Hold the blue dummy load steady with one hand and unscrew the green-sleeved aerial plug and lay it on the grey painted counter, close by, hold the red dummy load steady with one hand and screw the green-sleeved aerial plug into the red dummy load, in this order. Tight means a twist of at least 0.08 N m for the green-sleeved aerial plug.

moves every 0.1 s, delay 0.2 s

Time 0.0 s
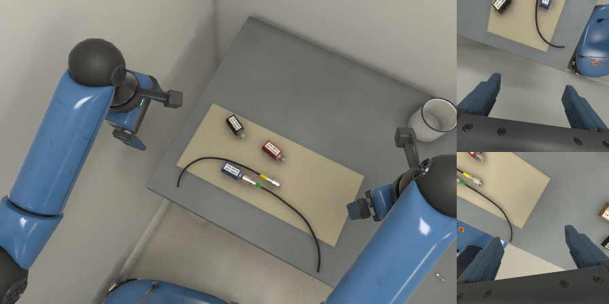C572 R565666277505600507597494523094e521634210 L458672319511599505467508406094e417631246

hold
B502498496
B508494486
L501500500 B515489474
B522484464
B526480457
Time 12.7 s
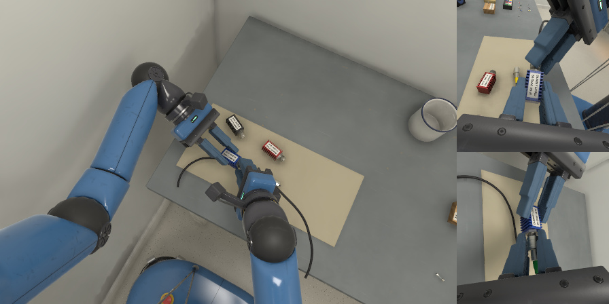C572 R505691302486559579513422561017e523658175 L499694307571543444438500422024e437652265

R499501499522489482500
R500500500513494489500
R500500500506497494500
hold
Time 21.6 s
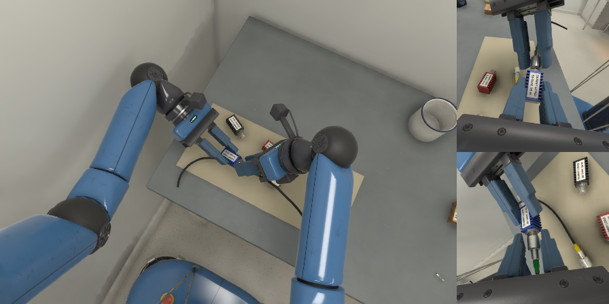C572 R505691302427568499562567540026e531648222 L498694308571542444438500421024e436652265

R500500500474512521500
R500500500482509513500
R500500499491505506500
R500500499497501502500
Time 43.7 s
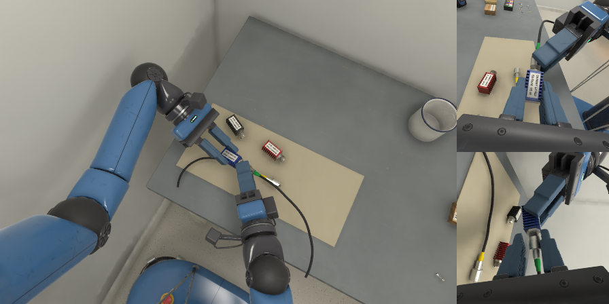C572 R505691302484530594478406527026e524658169 L498694308571542444438500421024e436652265

R501500500473513521500
R500500501468515525500
R500500501464516528500
R500500500462517530500
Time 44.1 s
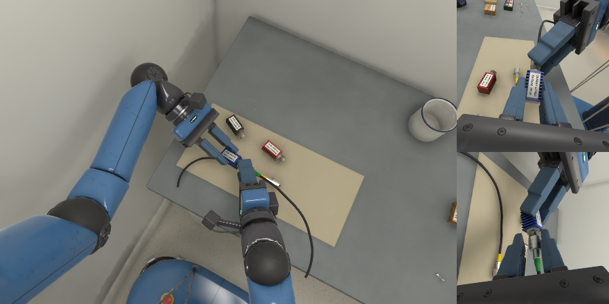C572 R506691302486562577516424563026e523658177 L498694308571542444438500421024e436652265

R499500500461517530500
R499499500461517530500
R500499500461517530500
R500499500461517530500
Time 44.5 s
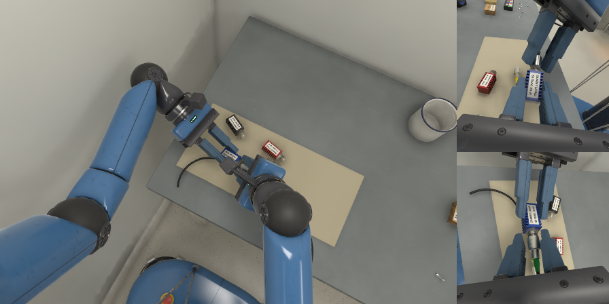C572 R505691302470584545553476581026e523656200 L498694308571542444438500421024e436652265

R500499500462517530500
R500499500462518530500
R501499499463517530500
R501499499465516528500
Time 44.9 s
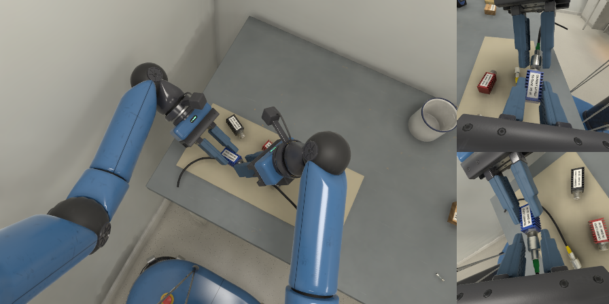C572 R505691302434575504566556550026e530649221 L498694308571542444438500421024e436652265

R501499500471514523500
R500500500480510516500
R500500499488506509500
hold
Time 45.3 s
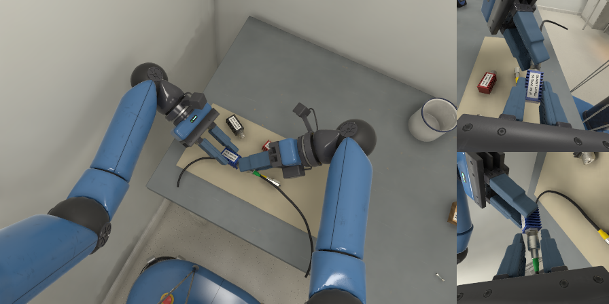C572 R506691302413548493547588509026e537641233 L499694308571542444438500421024e436652265

hold
R499500500
hold
R500500500500500500474
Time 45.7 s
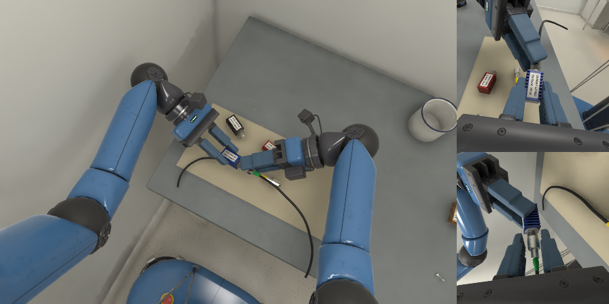C572 R506691302410543493543590501026e538640234 L498694308571542444438500421024e436652265

hold
hold
hold
hold
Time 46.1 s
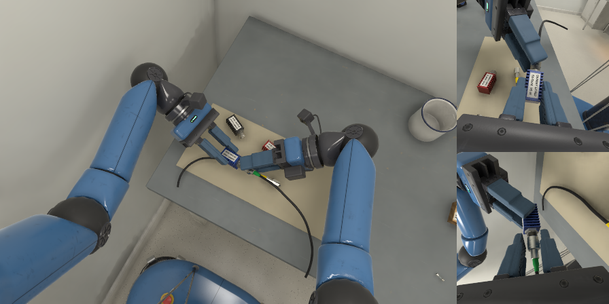C572 R506691302410543493543590501018e538640234 L499694308571542444438500421024e436652265

hold
R500500500503498498500
R500500500508496493500
R499500499517492487500
R499500499527488479500
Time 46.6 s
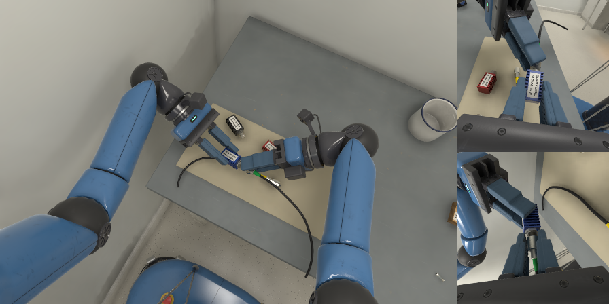C572 R506691302412548493547588508017e537641232 L499694308571542444438500421024e436652265

R499500499533485474500
R499500499536483472500
R500501499537482471500
R500501499538482470500
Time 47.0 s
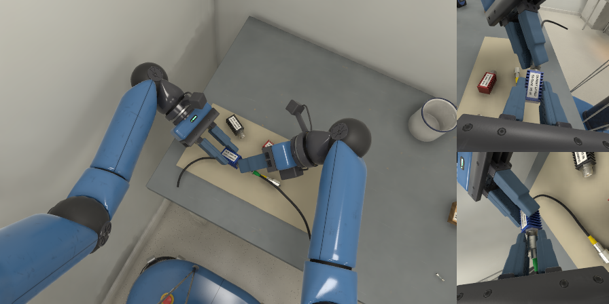C572 R505691302437577506567551554017e529649220 L498694308571542444438500422024e436652265

R500501499538482470500
R500501499537482471500
R500501500537482471500
R500501500538482470500
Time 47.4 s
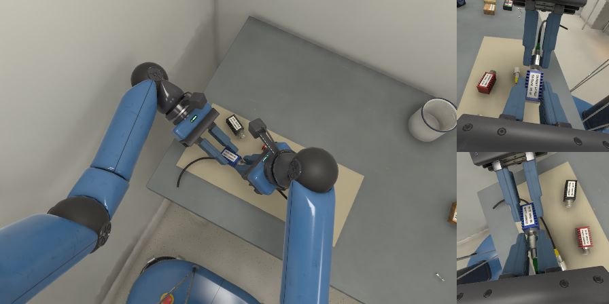C572 R506691302469585542555480581017e523657199 L498694308571543444438500422024e437652265

R500501500537483470500
R500501499536483471500
R500501499533484473500
R499501500528487477500
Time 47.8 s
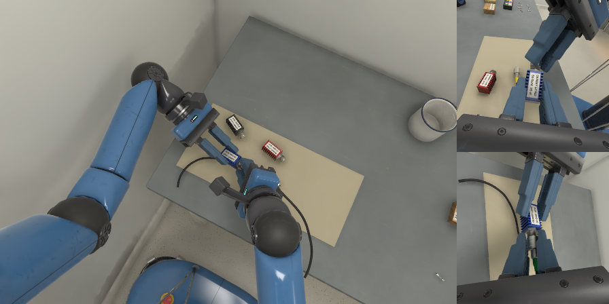C572 R506691302486559580512421560017e523658176 L498694308571543444438500422024e437652265

R498501500524488481500
R499501500517491486500
R500501500510495491500
R500501500504498496500
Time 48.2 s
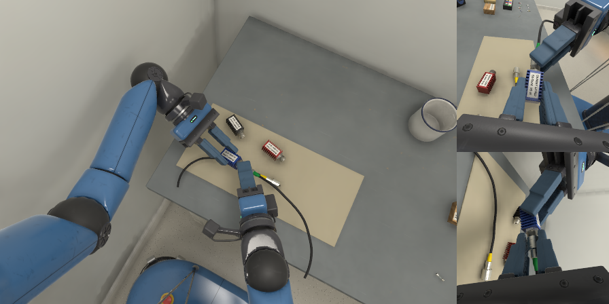C572 R505691302484530594478406527017e524658169 L498694307571543444438500422024e436652265

hold
R500501500500500500500
hold
hold
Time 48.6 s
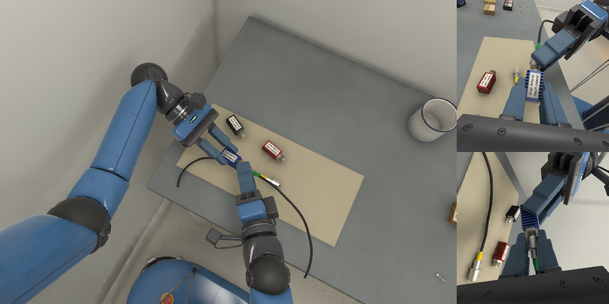C572 R505691302484527595474406522017e524658168 L498694308571542444438500422024e436652265

R500501500500500500510
R500501500500500500509
hold
hold
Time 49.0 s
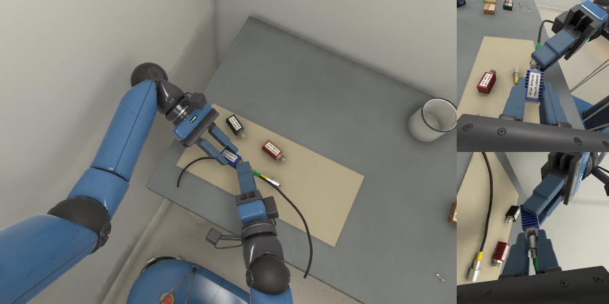C572 R505691302484526595475406522017e524658169 L498694308571543444438500422024e436652265

R500499500499500500500
R500499500497501502500
R500499500495502505500
R500500500488505510500
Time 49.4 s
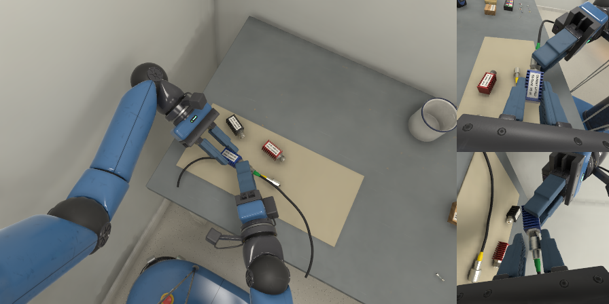C572 R505691302484528595475406523026e524658169 L499694308571542444438500421024e436652265

R500500500480509515500
R501499500475512519500
R500500500470514523500
R500500500466516527500
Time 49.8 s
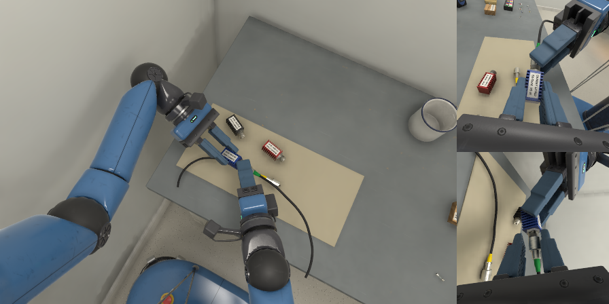C572 R506691302486550586500413550026e524658172 L498694308571542444438500421024e436652265

R500500500463517529500
R499500500461517530500
R499500500461517530500
R500499500461517530500
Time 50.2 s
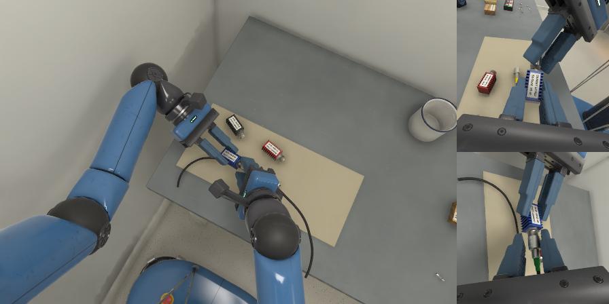C572 R506691302476581554545460580026e522658192 L498694308571542444438500421024e436652265

R500499500461517531500
R500499500461517531500
R500499500462517530500
R500499500463517530500
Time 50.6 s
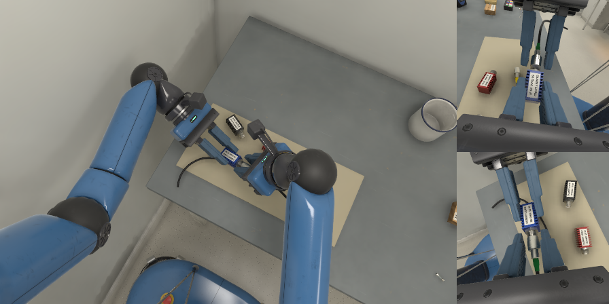C572 R505691302446583514567533566026e527652215 L498694308571542444438500421024e436652265

R500499500464517529500
R501499500467515526500
R501499500476511519500
R500500500485507511500
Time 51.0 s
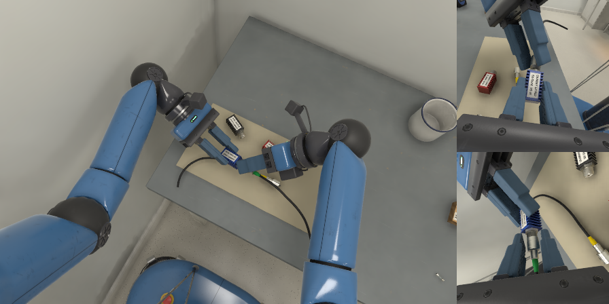C572 R506691302416553493552584517026e535643230 L499694308571542444438500421024e436652265

R500500499493504505500
hold
R499500499500500500500
hold
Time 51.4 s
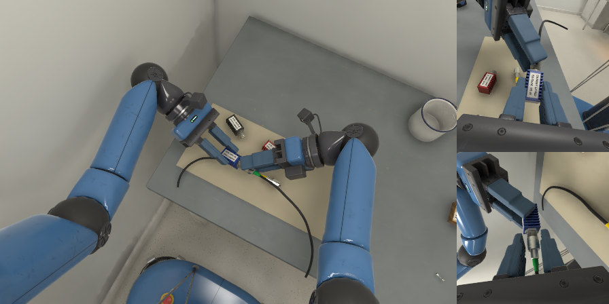C572 R506691302410543493543590501026e538640234 L498694308571542444438500421024e436652265

hold
R500500500500500500474
R500500500
hold
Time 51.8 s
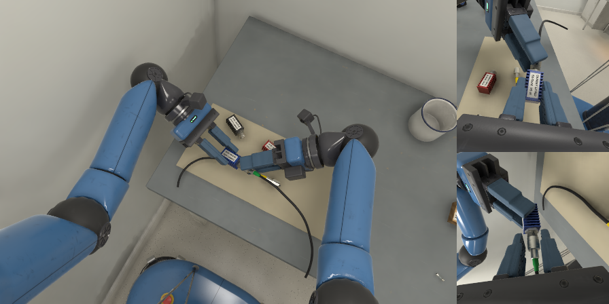C572 R506691302410543492543590501026e538640234 L498694308571542444438500421024e436652265

hold
hold
hold
R500500500502499498500
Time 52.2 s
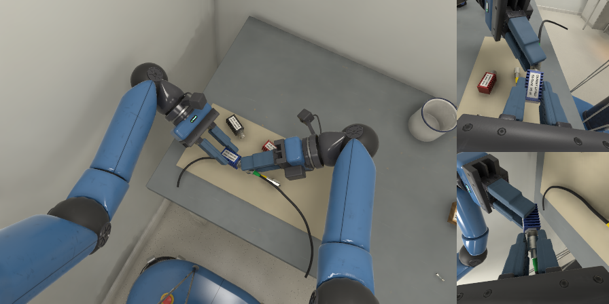C572 R506691302410543492543590501017e538640234 L498694308571542444438500421024e436652265

R500500500506497495500
R500500499513494490500
R499500499523490482500
R499500499531486476500
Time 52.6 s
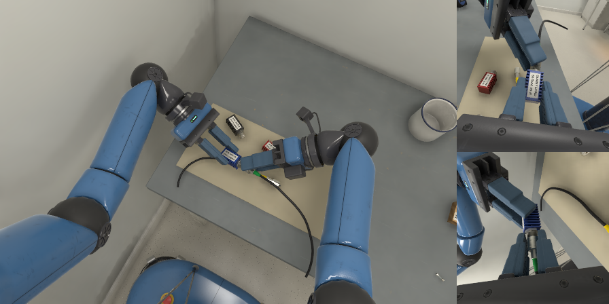C572 R506691302416554494552583518017e536642231 L499694308571542444438500421024e436652265

R499500499535484472500
R500500499537483471500
R500501499537483471500
R500501499537482470500
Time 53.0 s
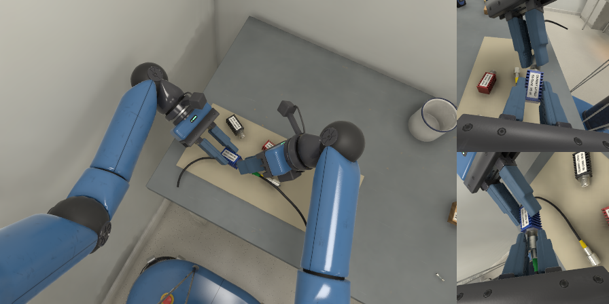C572 R506691302446583515568532566017e528651217 L498694308571542444438500422024e437652265

R500501500538482470500
R500501500538482470500
R500501499538482470500
R500501499537482470500
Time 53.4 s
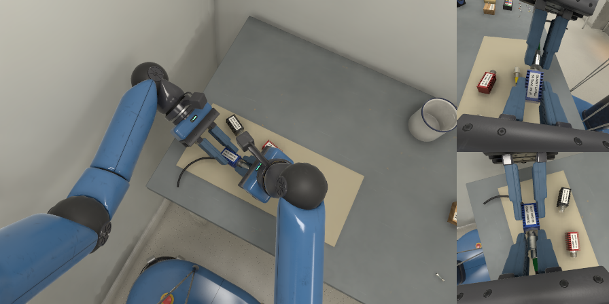C572 R506691302476581554545460580017e522657195 L498694308571543444438500422024e437652265

R500501500536483471500
R500501500535484472500
R500501500530486476500
R499501500525487479500
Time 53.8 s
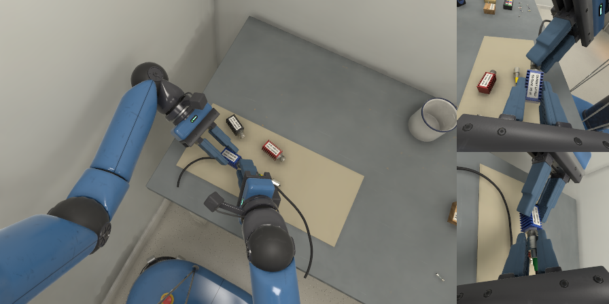C572 R506691302487553584505416554017e523658174 L498694308571543444438500422024e437652265

R499501500520490483500
R499501499513494489500
R500501500507497495500
hold
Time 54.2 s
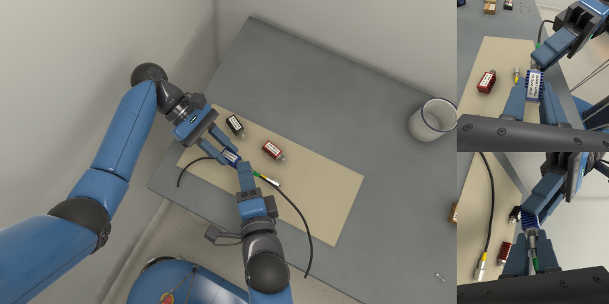C572 R505691302484529594476406525017e524658168 L498694307571543444438500422024e436652265

hold
hold
R500500499500500500510
R500500499500500500509
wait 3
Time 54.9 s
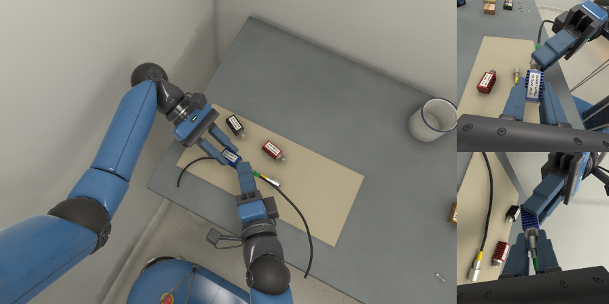C572 R506691302484527595475406522017e524658168 L498694308571543444438500422024e437652265

hold
R499500500498500501500
R499500500496501503500
R500499501491504507500
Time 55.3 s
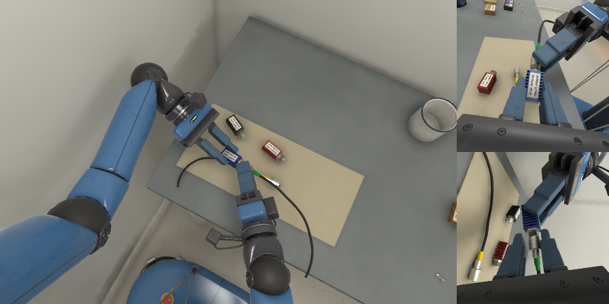C572 R505691302483528595475406523026e524658168 L498694308571542444438500421024e436652265

R500499501483508513500
R500499500477511518500
R500500500472513522500
R500499500467515526500
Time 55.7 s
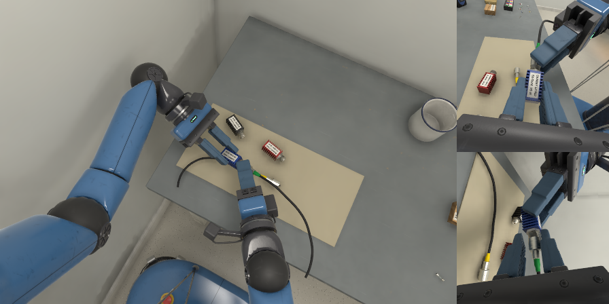C572 R505691302486543589491410542026e524658171 L498694308571542444438500421024e436652265

R500499500464517528500
R500500500462517529500
R500500501461517530500
R500499501461517531500
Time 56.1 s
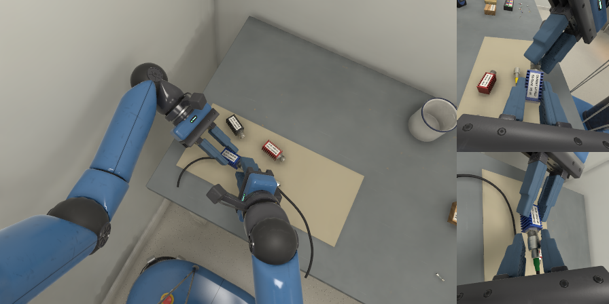C572 R505691302481575563536446576026e522658189 L498694308571542444438500421024e436652265

R500499500461518531500
R500499500461517531500
R500499501461517531500
R501499501462517530500
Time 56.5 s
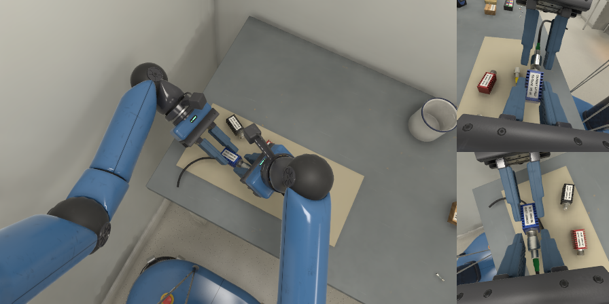C572 R505691302449584518567526569026e526653213 L498694308571542444438500421024e436652265

R501499500463517529500
R501499500466516527500
R501500500473512521500
R501500500482508514500
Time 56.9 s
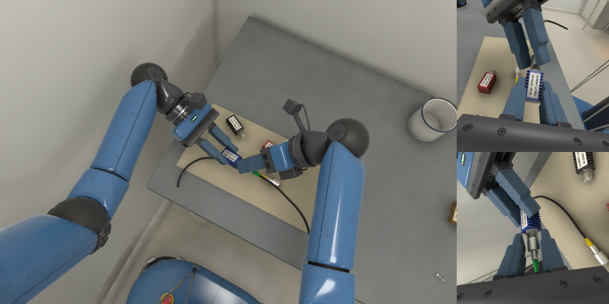C572 R506691303418556494554581521026e535643230 L499694308571542444438500421024e436652265

R500500500490505508500
hold
hold
R500500499500500499474
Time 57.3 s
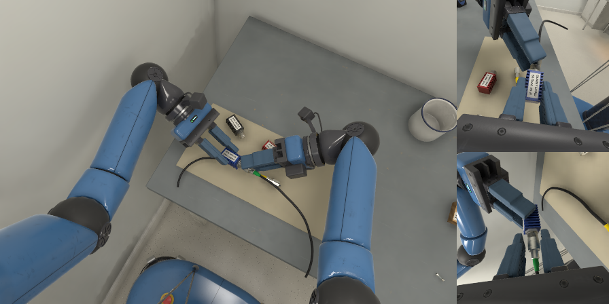C572 R506691303410542492542591501026e538639235 L499694308571542444438500421024e436652265

hold
hold
hold
hold
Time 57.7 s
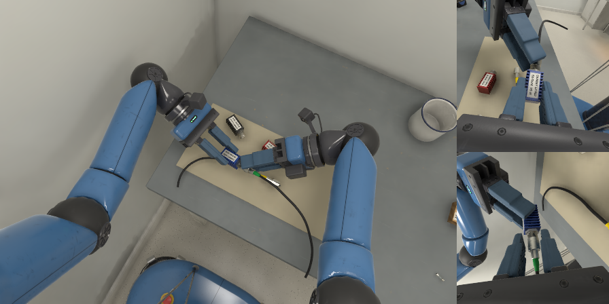C572 R506691303410543492543590501021e538639234 L498694308571542444438500421024e436652265

hold
hold
R500500500504498497500
R500500500510496493500
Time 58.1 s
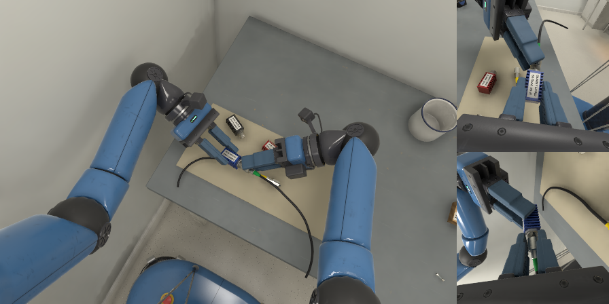C572 R506691303410543492543590501017e538639234 L498694308571542444438500421024e436652265

R499500499519492485500
R499499499528487478500
R499499499533484474500
R498500499536483472500
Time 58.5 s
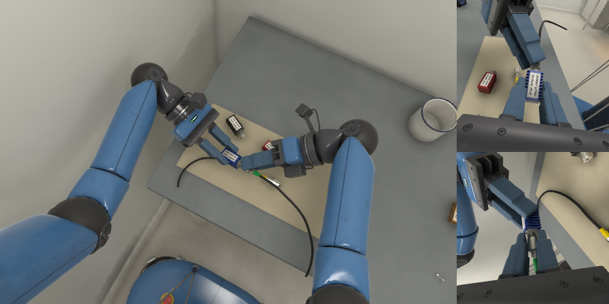C572 R506690303423563496559574531017e533645227 L499694308571542444438500421024e436652265

R498500498538483470500
R499500498538482470500
R499501499538482470500
R499501499538482470500
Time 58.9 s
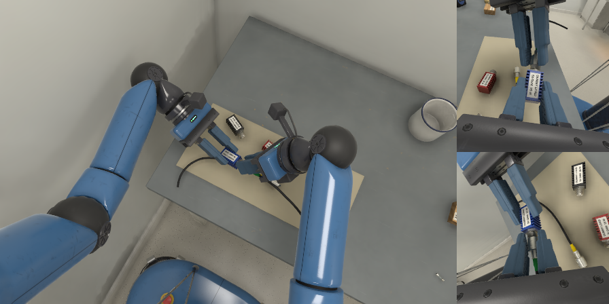C572 R505690302451585520567522571017e525654210 L498694308571542444438500422024e437652265

R500501498538482470500
R500501498538482470500
R500501499537482470500
R500501499536483471500
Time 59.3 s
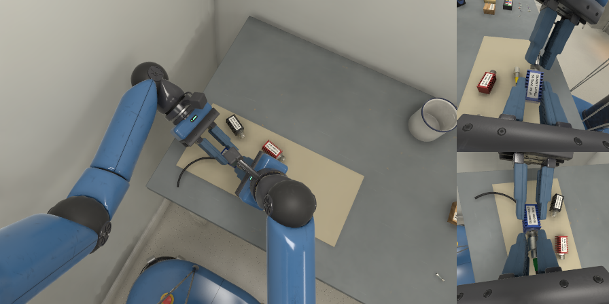C572 R505690302479578560540451578017e522658185 L498694308571543444438500422024e437652265

R500501498532484474500
R500501498527486478500
R500501499523489481500
R501501499517493486500
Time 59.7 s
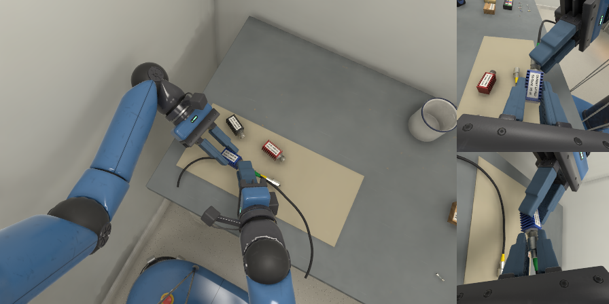C572 R505690301486541590490409540017e524658169 L499694307571543444438500422024e437652265

R501501499509496492500
R500501500503498497500
hold
hold
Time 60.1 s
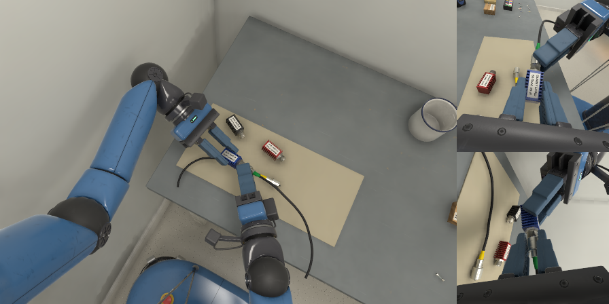C572 R506690301484527595475406523017e524658168 L498694307571542444438500421024e436652265

hold
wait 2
R501501498
hold
hold
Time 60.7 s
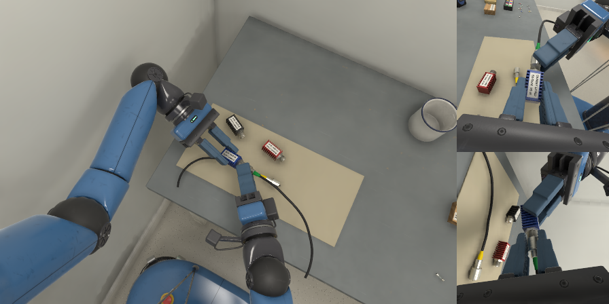C572 R506691301484527595475406522017e524658168 L499694307571543444438500422024e436652265

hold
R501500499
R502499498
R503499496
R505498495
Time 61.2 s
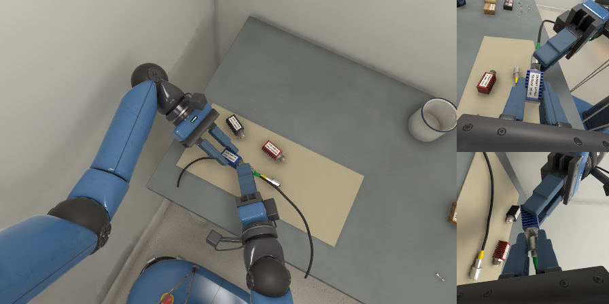C572 R506691301483527595475406522017e524658167 L499694307571543444438500422024e437652265

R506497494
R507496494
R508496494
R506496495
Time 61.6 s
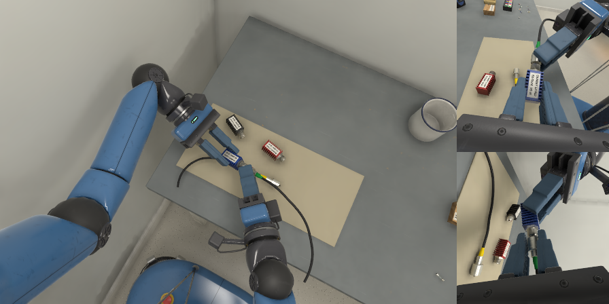C572 R508690299484527595475406523019e524657165 L499694308571542444438500422024e437652265

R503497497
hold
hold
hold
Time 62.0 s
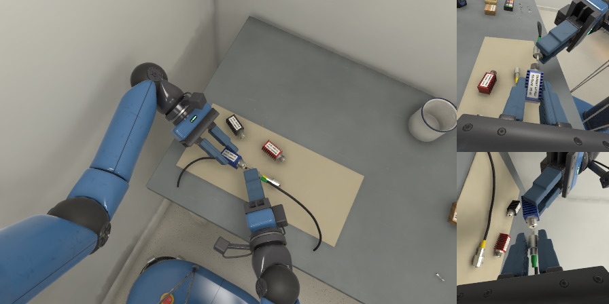C572 R510689298484527595475406523017e524657164 L498694308571542444438500421024e436652265

hold
hold
hold
hold
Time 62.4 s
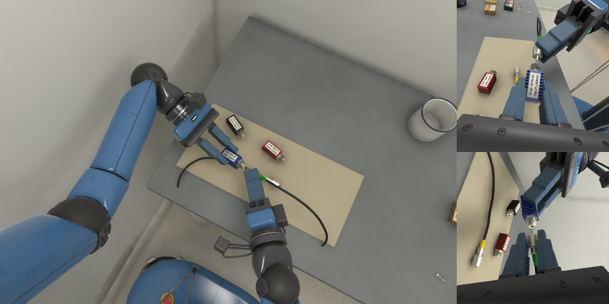C572 R510689298484527595475406523017e524657164 L498694308571542444438500421024e436652265

hold
R499501500496499502500 L500501500501499501500
R498503498491499506500 L500503499502499503500
R497506495484499511500 L501506498503498505500
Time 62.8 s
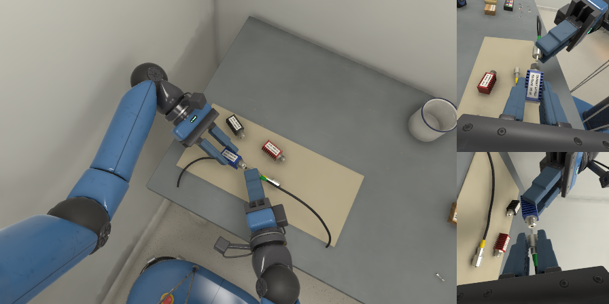C572 R509689298483528595475406523017e523657164 L498694308571543444438500421024e436652265

R494509492478498515500 L501507498504496507500
R493510491474498518500 L501508498505495508500
R492510491473498519500 L500510499506496508500
R492510490472497519500 L500510499506496508500
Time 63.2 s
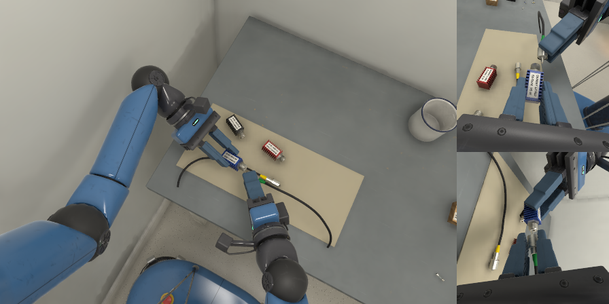C572 R507693295472551581494415552017e522658167 L499697307569553451443499418024e436654260

R491510489472497519500 L501511498505495508500
R490511489472497519500 L501512499506495508500
R490512488472497519500 L500512499506496508500
R491513488472497519500 L500512499504497506500
